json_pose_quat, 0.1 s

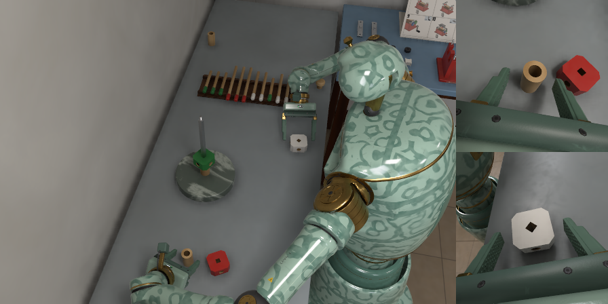R 350 -181 32, -33 71 -62, 91 42 0, 91. L 471 409 43, 0 -79 -62, -100 0 -1, 66. Base. Camera 88 863 1232, 29 -56 -77, -89 -45 -1
{"right": {"position": [0.350, -0.181, 0.032], "rotation": [0.369, -0.485, -0.757, -0.236], "gripper": 0.091}, "left": {"position": [0.471, 0.409, 0.043], "rotation": [0.307, 0.634, -0.637, 0.312], "gripper": 0.066}, "base": [0.000, 0.000, 0.000]}

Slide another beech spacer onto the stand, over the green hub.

{"right": {"position": [0.344, -0.168, 0.021], "rotation": [0.368, -0.485, -0.757, -0.236]}, "left": {"position": [0.472, 0.394, 0.032]}}
